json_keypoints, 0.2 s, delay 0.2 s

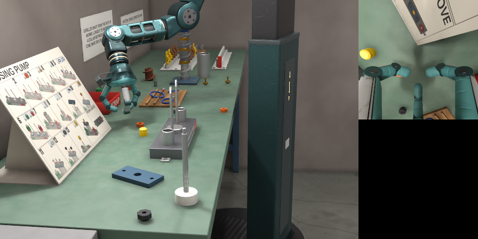R 257 387 45, 0 0 -100, 75 -66 0, 36, tips 0 -26 136, 23 13 136, -23 13 136. Base. Camera -621 1630 477, 46 -84 -29, -88 -47 -3
{"arm": {"points": [257.2, 386.8, 164.8, 236.1, 405.0, 44.8, 277.6, 368.1, 44.8], "thumb": [0.0, -26.2, 136.5], "index": [22.6, 13.0, 136.3], "middle": [-22.6, 13.0, 136.3]}, "base": [0.0, 0.0, 0.000]}

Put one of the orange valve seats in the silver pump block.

{"arm": {"points": [235.7, 378.8, 165.8, 217.3, 401.8, 46.0, 259.5, 364.3, 45.7], "thumb": [0.0, -26.1, 136.5], "index": [22.5, 13.6, 136.5], "middle": [-22.5, 13.6, 136.5]}, "base": [-0.1, 0.0, 0.000]}
